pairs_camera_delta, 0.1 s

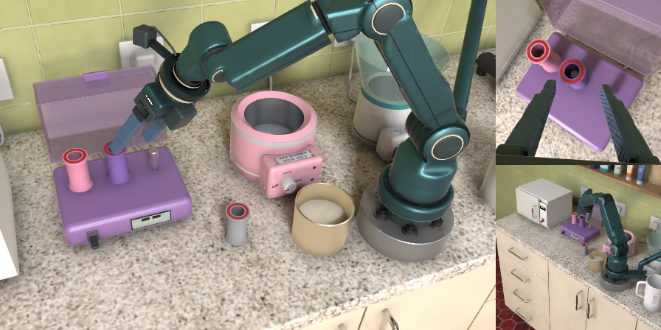R -173 -38 806, -56 47 69, 62 -32 72, 53. Camera 657, 6 -74 -67

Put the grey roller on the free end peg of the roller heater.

position x=+20 y=+1 z=-4 rotation rx=-14.0 ry=+15.2 rz=+14.2
